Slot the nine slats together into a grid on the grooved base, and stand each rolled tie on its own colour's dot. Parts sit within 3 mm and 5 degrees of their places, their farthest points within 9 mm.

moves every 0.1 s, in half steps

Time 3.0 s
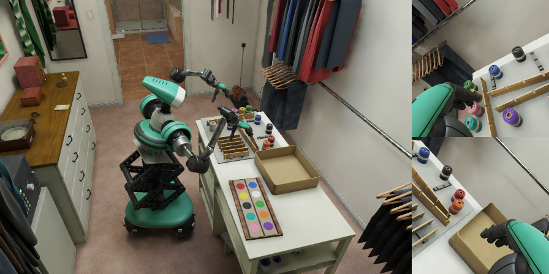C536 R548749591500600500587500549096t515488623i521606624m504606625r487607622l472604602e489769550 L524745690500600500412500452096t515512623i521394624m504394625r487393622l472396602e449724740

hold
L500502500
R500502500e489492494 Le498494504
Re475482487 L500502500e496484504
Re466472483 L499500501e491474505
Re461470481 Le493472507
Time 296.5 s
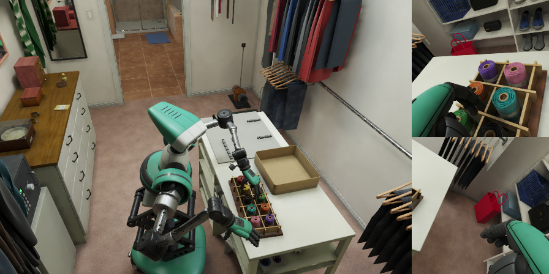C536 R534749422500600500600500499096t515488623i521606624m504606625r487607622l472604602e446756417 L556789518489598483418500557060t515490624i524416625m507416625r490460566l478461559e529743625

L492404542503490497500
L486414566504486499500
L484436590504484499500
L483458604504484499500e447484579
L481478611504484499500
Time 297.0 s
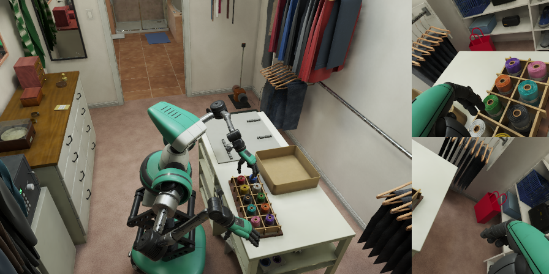C536 R534749422500600500600500499096t515488623i521606624m504606625r487607622l472604602e446756417 L553772538493599485411501546060t515490624i524416625m507416625r490460566l478461559e520735639

L479488615504482499500
L479498615506482500500
L481500614506484500500
L483502604506488500500
L484502590504490499500
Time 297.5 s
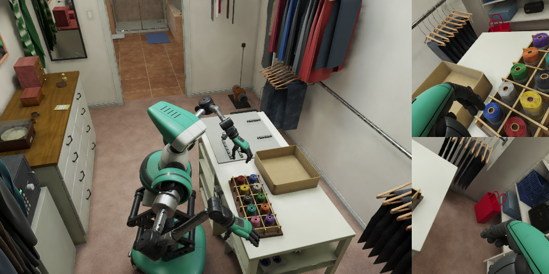C536 R534749422500600500600500499096t515488623i521606624m504606625r487607622l472604602e446756417 L548771566496599487406501533060t515490624i524416625m507416625r490460566l478461559e502740659

L486502569503492500500
L490500546
L497500524
hold
hold
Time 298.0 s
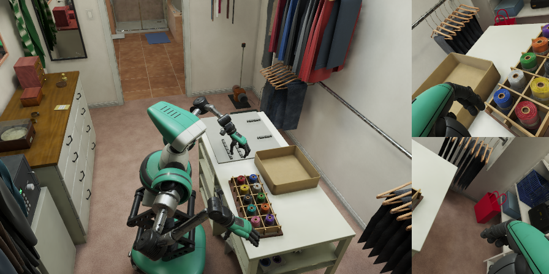C536 R534749422500600500600500499096t515488623i521606624m504606625r487607622l472604602e446756417 L547771575496599488405500531060t515490624i524416625m507416625r490460566l478461559e493744665

hold
hold
hold
hold
hold
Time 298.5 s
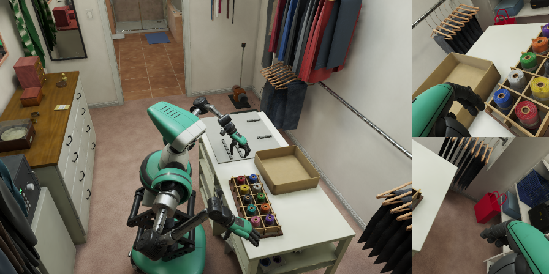C536 R534749422500600500600500499096t515488623i521606624m504606625r487607622l472604602e446756417 L547771575496599488405500531060t515490624i524416625m507416625r490460566l478461559e493744665

hold
hold
hold
hold
hold
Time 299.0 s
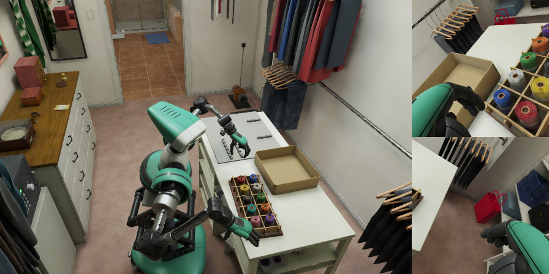C536 R534749422500600500600500499096t515488623i521606624m504606625r487607622l472604602e446756417 L547771575496599488405500531060t515490624i524416625m507416625r490460566l478461559e493744665

done
